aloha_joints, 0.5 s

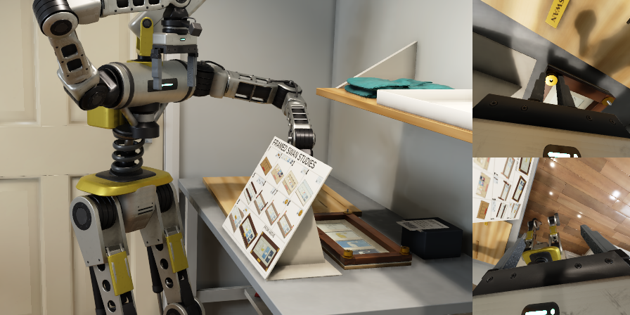R joints 147 44 -106 114 -44 97 -113, 304 -157 435, 0 0 -100, 0 -100 0, 110. L joints 73 57 -97 104 -104 72 -156, 412 268 49, 0 0 -100, 43 90 0, 22. Torso joints 452. Base. Camera 1465 -1404 600, -60 77 -20, 79 62 3
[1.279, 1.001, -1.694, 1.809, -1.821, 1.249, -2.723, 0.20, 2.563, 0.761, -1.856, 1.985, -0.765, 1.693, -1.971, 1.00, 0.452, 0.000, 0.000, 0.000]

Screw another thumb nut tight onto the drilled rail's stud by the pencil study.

[1.227, 1.005, -1.629, 1.815, -1.845, 1.277, -1.973, 0.33, 2.563, 0.761, -1.855, 1.985, -0.765, 1.693, -1.971, 1.00, 0.452, 0.000, 0.000, 0.000]
